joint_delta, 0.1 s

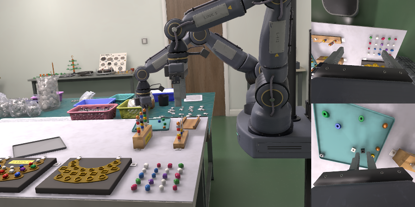R joints -21 60 -15 65 -8 61 -10, 595 -84 897, 0 -1 -100, -45 89 0, 19. L joints -6 0 -14 105 -21 73 -2, 363 330 1079, 0 0 -100, 0 100 0, 110. Torso joints 525. Base. Camera 208 1390 1297, 22 -95 -21, -98 -20 -8

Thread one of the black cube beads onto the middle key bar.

R502508499500502492507500 B500500500
